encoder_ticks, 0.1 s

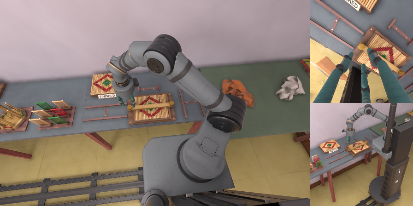R joints 40 -97 52 82 -14 52 146, 425 268 137, 1 1 -100, 97 -22 1, 54. Torso joints 779. Base. Head -6 61. Camera 5 161 860, 48 -5 -87, -11 -99 0
2503,949,2640,2984,1889,2644,3707,54,779,0,0,2048,1977,2741

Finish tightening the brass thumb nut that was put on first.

2505,944,2617,2998,1885,2662,3704,60,779,0,0,2048,1977,2741
